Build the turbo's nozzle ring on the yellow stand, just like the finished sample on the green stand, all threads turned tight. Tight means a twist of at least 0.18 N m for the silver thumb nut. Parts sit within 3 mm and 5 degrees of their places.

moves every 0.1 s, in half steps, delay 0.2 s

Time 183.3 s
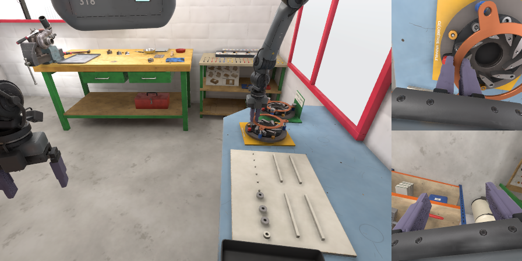C531 R409592339500600500595500530094e340501337 L573633493500600500600500495015e584492467

L502500500
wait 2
L502500500
L502502500
L502508502e501510492
L502512502
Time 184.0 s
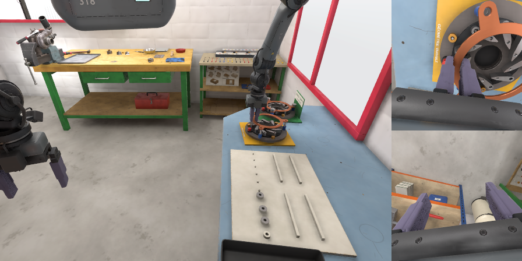C531 R409592339500600500595500530094e340501337 L573633494500600500600500495015e584493468

L502514498
L500514502
L500516502
L502516502
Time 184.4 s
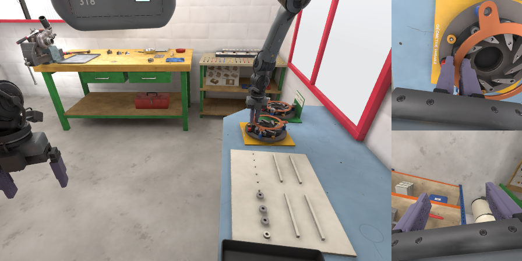C531 R409592339500600500595500530094e340501337 L574635494500600500600500495015e584496467

L502514502
L502510502
L502508502
hold
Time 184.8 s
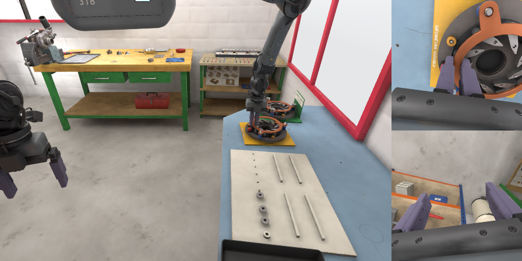C531 R409592339500600500595500530094e340501337 L574639494500600500600500495015e583499466

L502502500
hold
hold
L502502500500502500510
L502502500500502500508
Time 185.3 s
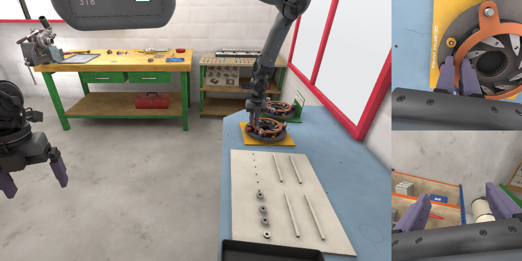C531 R409592339500600500595500530094e340501337 L574640494500600500600500495014e583500466

L502500502502500500500
hold
hold
hold
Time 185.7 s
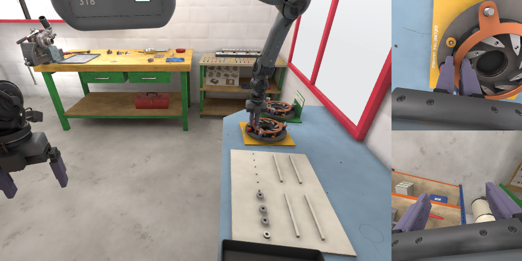C531 R409592339500600500595500530094e340501337 L574640494500600500600500495020e583501466

hold
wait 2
L500494500
L498484498
L499468492
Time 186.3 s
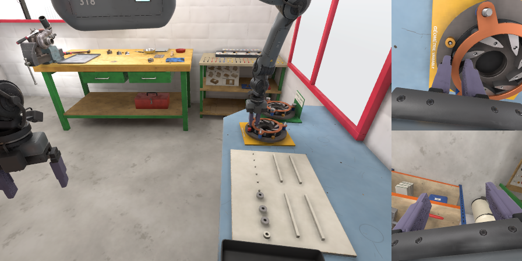C531 R409592339500600500595500530094e340501337 L574640494500600500600500495022e583500466

L499458482500500500516
L495466454
L486482423500502500500
L481494394
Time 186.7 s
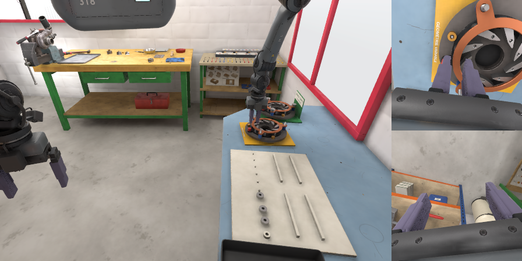C531 R409592339500600500595500530094e340501337 L574634492500600500600500495022e585493467

L480498376500502500500
L480500367500502500500
L479500368500502500500
L476500366500502502500
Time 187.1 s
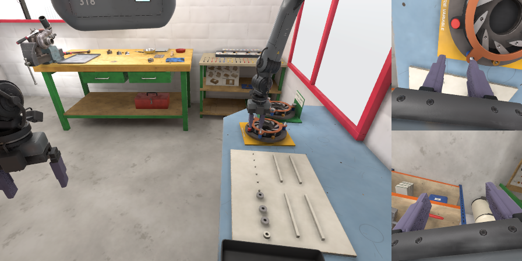C531 R409592339500600500595500530094e340501337 L570631470500600500600500493038e586487465

L478500366500504502500
L478500366
L476502366500502500500
L479502368500502500500e501546443
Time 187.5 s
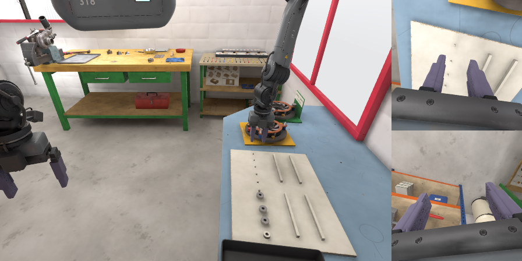C531 R409592339500600500595500530094e340501337 L565631440500600500600500491038e587491461

L479502368500502500500
L481506369
L478514378500502500500
L483526393
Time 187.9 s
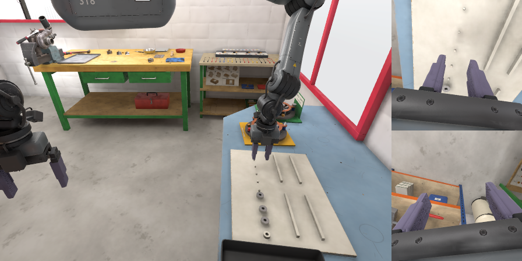C531 R409592339500600500595500530094e340501337 L560631410500600500599500490038e587501449

L486538415500502500500
L489540445
L495534470
L500524488
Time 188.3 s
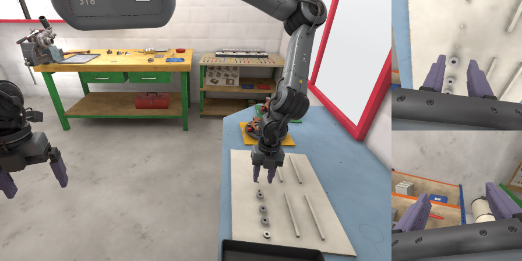C531 R409592339500600500595500530094e340501337 L556637387500600500599500488038e582514434

L499516496
hold
hold
hold
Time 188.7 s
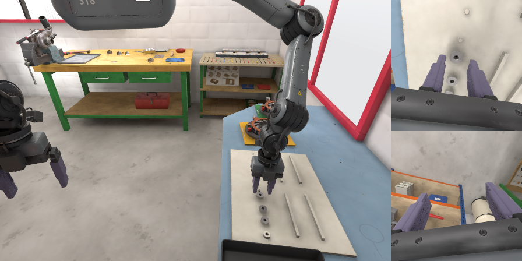C531 R409592339500600500595500530094e340501337 L555643382500600500599500488038e579519429

L502502502
L500508502500502500500
L500516502
L500522502
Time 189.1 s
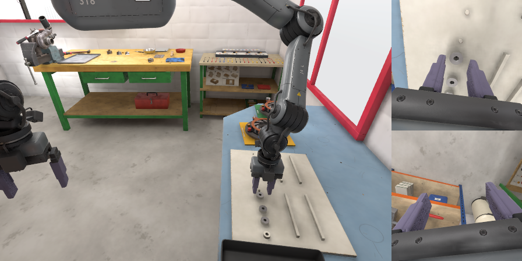C531 R409592339500600500595500530094e340501337 L556643383500600500599500488038e579519429

L500524502
L498522502
L498514500
L500506500
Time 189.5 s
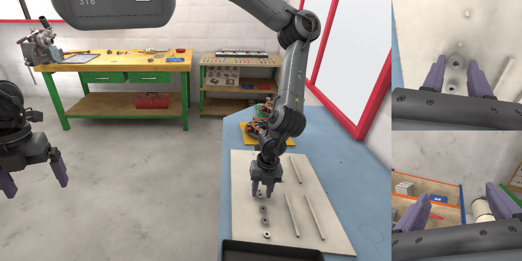C531 R409592339500600500595500530094e340501337 L555648383500600500599500487038e578521428

L502502500
hold
hold
L500500500500502500462
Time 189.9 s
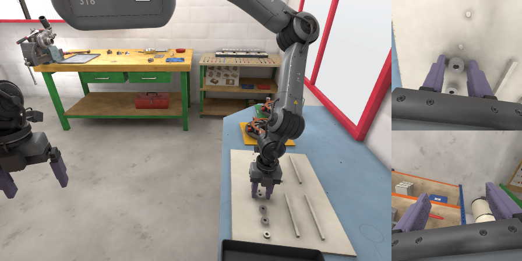C531 R409592339500600500595500530094e340501337 L555649383500600500599500487038e577522428

hold
hold
hold
hold
hold
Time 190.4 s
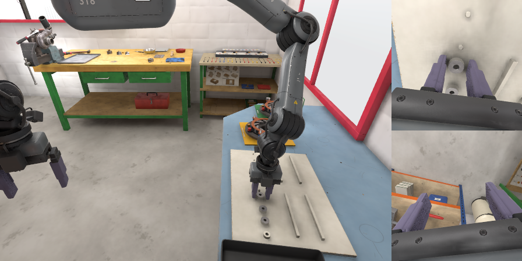C531 R409592339500600500595500530094e340501337 L555649383500600500599500486029e577522428

hold
hold
L500494500
L500484500
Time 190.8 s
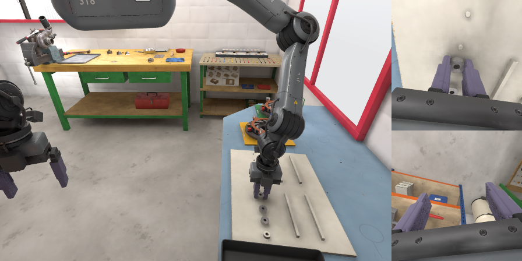C531 R409592339500600500595500530094e340501337 L555649383500600500599500486023e577522428

L500464502500498500500e515476506
L502444510500496500500
L507434529500490500500
L511434555500482500500
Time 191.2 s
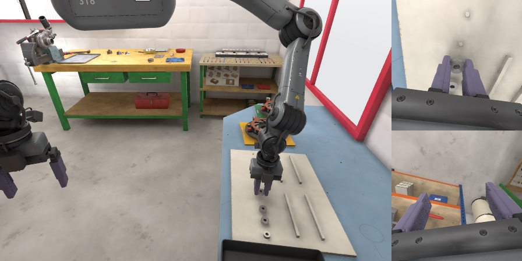C531 R409592339500600500595500530094e340501337 L555644383500600500599500487023e579520429

L516450587502474500500
L520470608500466500500
L522488622500462502500
L523498628500460502500
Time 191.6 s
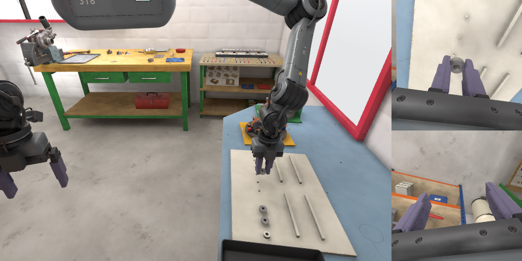C531 R409592339500600500595500530094e340501337 L558631398500600500600500503023e585508441

L523500628500460500500
L523500628500460500500
L525500628500460500500
L523500628500460500500
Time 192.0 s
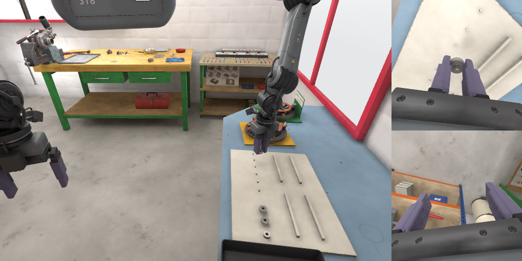C531 R409592339500600500595500530094e340501337 L563630426500600500594500534023e587496456

L523500628500460500500
L525500628500460500500
L525500628500460500500
L523500628500460500500
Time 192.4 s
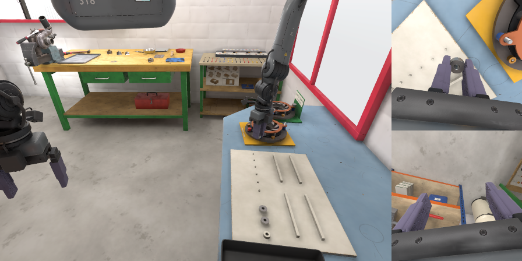C531 R409592339500600500595500530094e340501337 L569630455500600500579500561023e587488463

L523500628500460498500
L524500626500460498500
L522502624500460500500
L521506618500462500500
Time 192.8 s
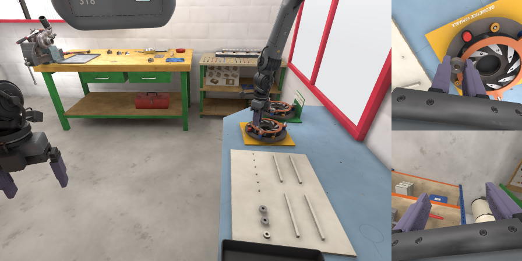C531 R409592339500600500595500530094e340501337 L574630483500600500557500582023e586487466

L518506600500468500500e487548508
L513504581500474500500
L510504551500482498500
L505500534500490500500
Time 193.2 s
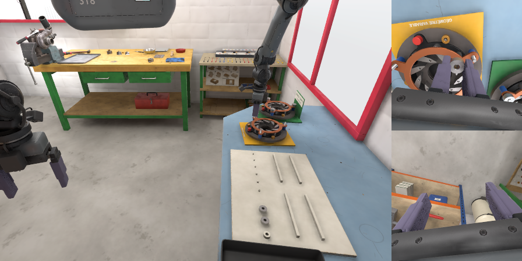C531 R409592339500600500595500530094e340501337 L579631507500600500533500594023e583495469

L504500513500496500500
L503500504
hold
hold
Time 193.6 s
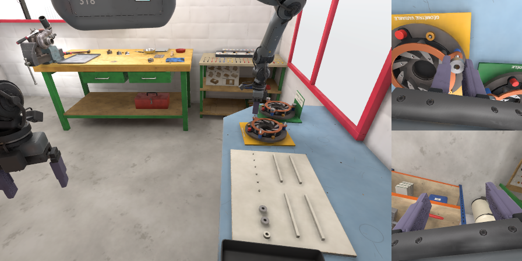C531 R409592339500600500595500530094e340501337 L580631514500600500526500597023e581500471

L500502500
L500506500
L500512500
L500518500
L500518502
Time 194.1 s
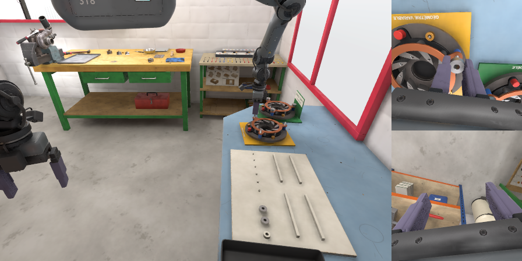C531 R409592339500600500595500530094e340501337 L580632514500600500526500597023e581501471

L500516502
L500510500
L500506500
hold
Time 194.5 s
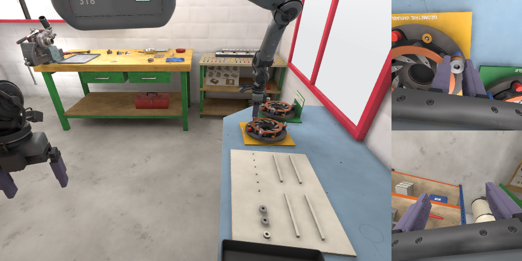C531 R409592339500600500595500530094e340501337 L580636514500600500526500597023e580504471

hold
L500504500500528500500
L500504500500562500500
L500504500500588500500
L500504500500604500500
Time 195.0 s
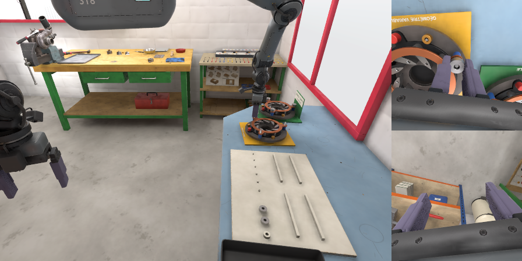C531 R409592339500600500595500530094e340501337 L580636514500600500534500594023e580505471

L500504500500610498500
L500504500500612498500
L500504500502614500500e500500500
L500504500502612500500
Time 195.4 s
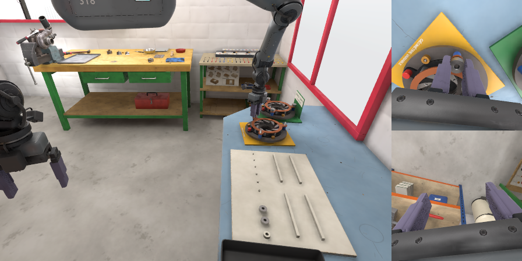C531 R409592339500600500595500530094e340501337 L580636514500600500588500547023e580506470

L500502500500612500500
L500502500500614500500e500502500
L500502500500614500500
L500502500500612500500
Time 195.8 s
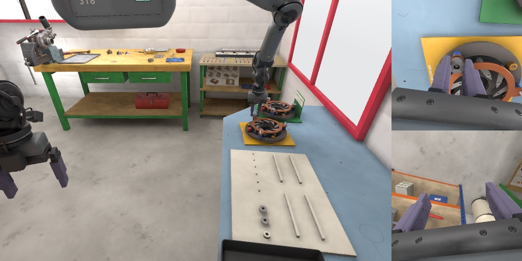C531 R409592339500600500595500530094e340501337 L580636514500600500594500465023e580506470

L500502500500612500500e499500504
L500502500500612500500
L500502500500612500500
L500502500500612500500e499502504
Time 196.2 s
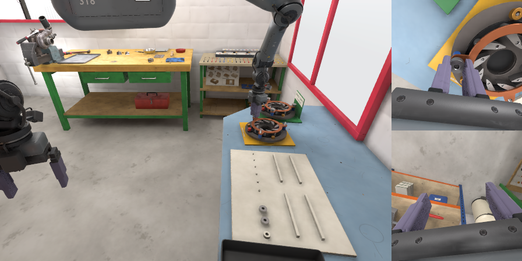C531 R409592339500600500595500530094e340501337 L580636514500600500534500406023e580506470

L500502500500612500500
L500502500500612500500
L500502500500610500500e499502504
L500502500500610500500
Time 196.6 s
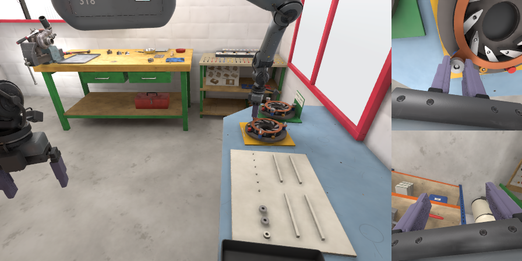C531 R409592339500600500595500530094e340501337 L580636514500600500452500412023e580506470

L500502500500612500500
L500502500500612500500e500502500
L500502500500612500500
L500502500500612500500e498500502
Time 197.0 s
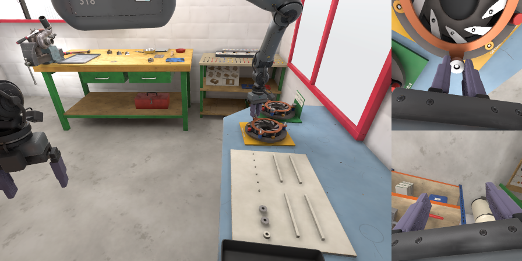C531 R409592339500600500595500530094e340501337 L580636514500600500402500478023e580506470

L500502500500612500500
L500502500500608500500
L500500500500592500500
L500502500500574500510
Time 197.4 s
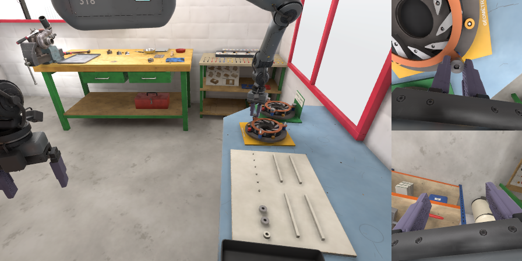C531 R409592339500600500595500530094e340501337 L580637514500600500420500560023e580506470

L500502500500542500509
hold
hold
hold
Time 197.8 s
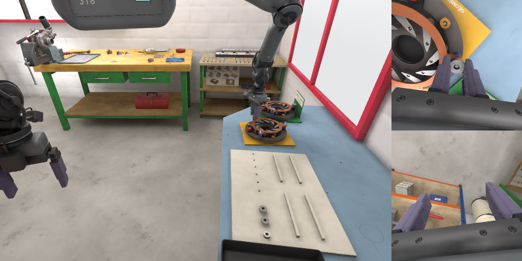C531 R409592339500600500595500530094e340501337 L580637514500600500462500593023e580507469

L500498500500500500500
hold
hold
hold
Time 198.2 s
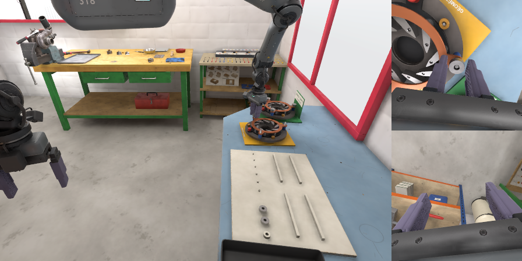C531 R409592339500600500595500530094e340501337 L580637514500600500463500593032e580507469

L500500500500470500500
L500500500500440500500
L500500502500416500500
L500500500500400500500
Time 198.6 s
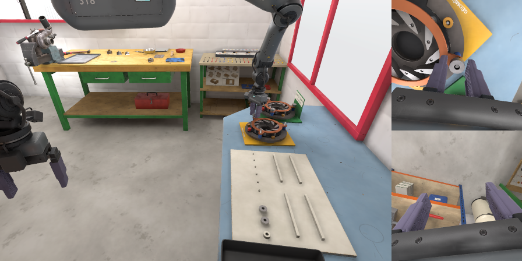C531 R409592339500600500595500530094e340501337 L580637514500600500449500586032e580506469

L500500500500394500500
L500500500500392500500
L500500500500392500500
L500500500500392500500
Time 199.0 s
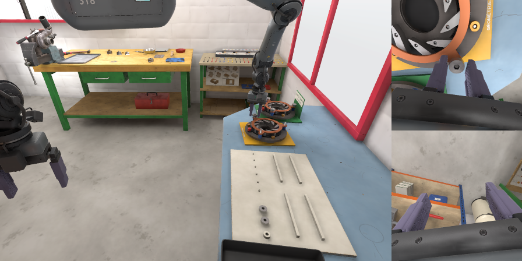C531 R409592339500600500595500530094e340501337 L580637514500600500404500527032e579505471

L500500500500392500500
L500500500500392500500
L500500500500392500500
L500500500500392500500
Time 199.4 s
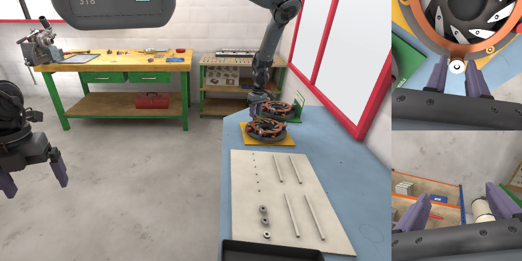C531 R409592339500600500595500530094e340501337 L580637514500600500421500439032e579503473

L498500500500392500500e500500500
L500500500500392500500
L500502498500390500500
L500500502500392500500
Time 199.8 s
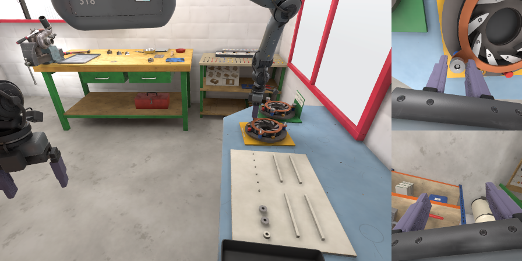C531 R409592339500600500595500530094e340501337 L580637514500600500481500402032e579503474

L500500500500392500500
L500500500500392500500
L500500500500392500500
L500500500500392500500
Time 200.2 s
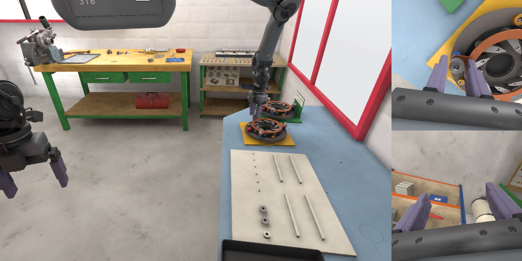C531 R409592339500600500595500530094e340501337 L580637514500600500560500420032e579502475

L500500500500392500500
L500500500500392500500
L500500500500392500500
L500500500500392500500
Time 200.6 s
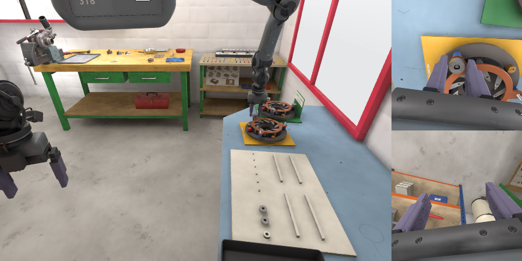C531 R409592339500600500595500530094e340501337 L580637514500600500600500490032e578501477

L500500500500392500500
L500500500500394500500e500500500
L500500500500408500500
L502500500500430500468
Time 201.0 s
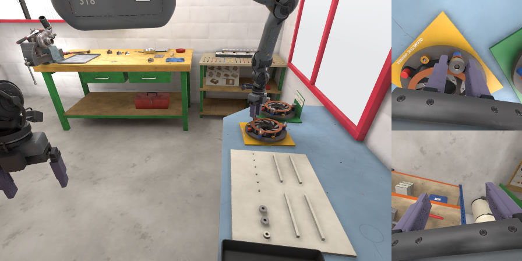C531 R409592339500600500595500530094e340501337 L580637514500600500575500567032e578500478

L500498502500460500500
hold
hold
L500500500500500500500
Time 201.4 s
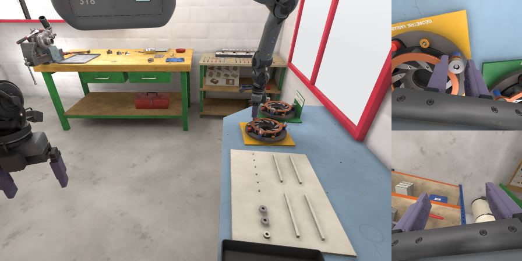C531 R409592339500600500595500530094e340501337 L580637514500600500539500592024e578500478

hold
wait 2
L500500500500532500500
L500500500500566500500
L500500500500590500500
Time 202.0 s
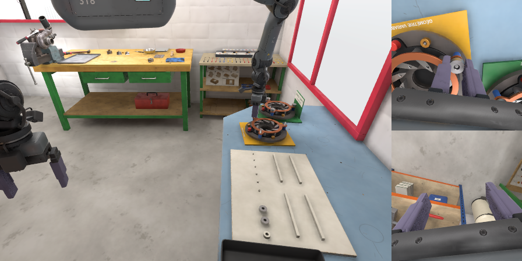C531 R409592339500600500595500530094e340501337 L580637514500600500542500591023e578500478

L500500500500608500500
L500500500500616500500
L500500500500616500500
L500500500500616500500
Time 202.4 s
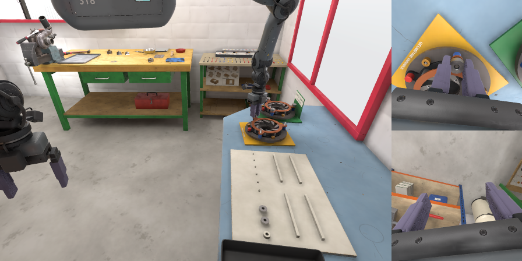C531 R409592339500600500595500530094e340501337 L580637514500600500592500539023e578501478

L500500500500616500500
L500500500500618500500
L500500500500616500500
L500500500500616500500e504508487
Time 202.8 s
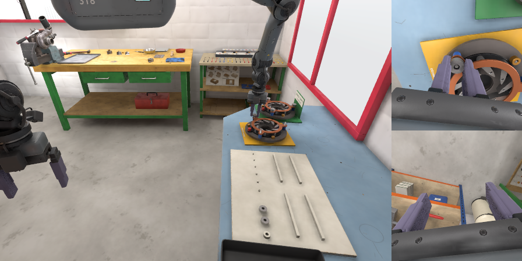C531 R409592339500600500595500530094e340501337 L580637514500600500588500453023e578501477

L500500500500618500500
L500502500500618500500
L500502500500616500500
L500502500500616500500
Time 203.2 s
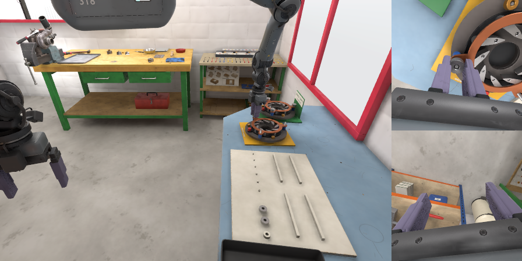C531 R409592339500600500595500530094e340501337 L580637514500600500519500402023e579503474

L500502500500616500500
L500502500500616498500
L500502500500618498500
L500502500500616500500
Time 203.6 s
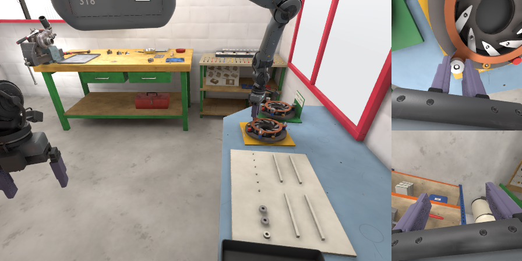C531 R409592339500600500595500530094e340501337 L580637514500600500436500423023e579503473

L500502500500616500500
L500500502500618500500
L500500502500618500500e502510488
L500500502500616500500
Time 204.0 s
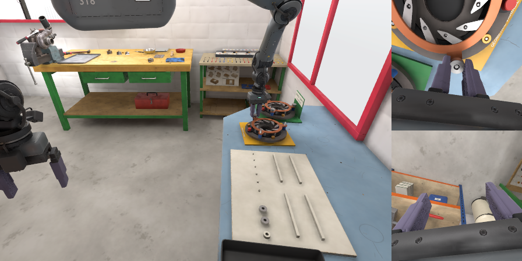C531 R409592339500600500595500530094e340501337 L580637514500600500400500502023e579504472

L500500502500614500500
L500500502500598500500
L500500500500576500510
L500500500500544500509
